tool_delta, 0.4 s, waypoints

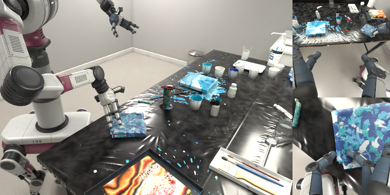R -124 602 848, 42 91 6, 4 4 -100, 26, tips 0 -23 145, 23 103 129, 0 21 146, -23 102 129. L -129 337 1354, 53 61 -59, -74 0 -67, 109, tips 0 65 145, 23 -103 129, 0 -62 147, -23 -103 129. Camera 1396, 1 51 86, 100 -3 0

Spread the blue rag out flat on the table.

R500505500500500500486t500508500i500500500m500493500r500500500 L501500500500500500473t500489499i500501500m500519500r500501500
